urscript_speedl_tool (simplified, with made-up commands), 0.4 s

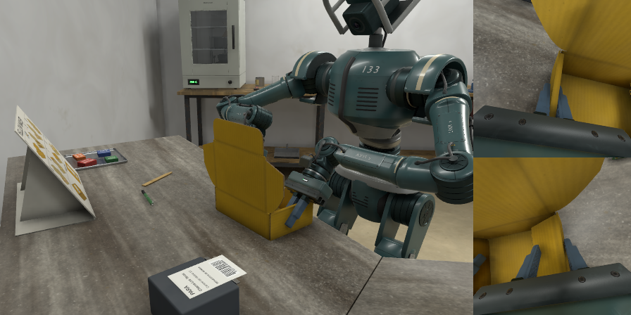R -5 404 1026, -33 86 -40, -64 11 76, 45. L 118 432 863, -56 71 -42, -61 -1 79, 9. Base. Camera 466, 0 30 96, 100 1 0

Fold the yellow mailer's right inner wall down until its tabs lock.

right: speedl(in_tool([-0.021, 0.024, 0.054, -0.24, 0.36, -0.03]), a=5)
right: rq_move(207)
left: speedl(in_tool([0.000, 0.000, 0.000, 0.00, 0.00, 0.00]), a=5)
left: rq_move(255)
set_base([0.000, 0.000, 0.000])
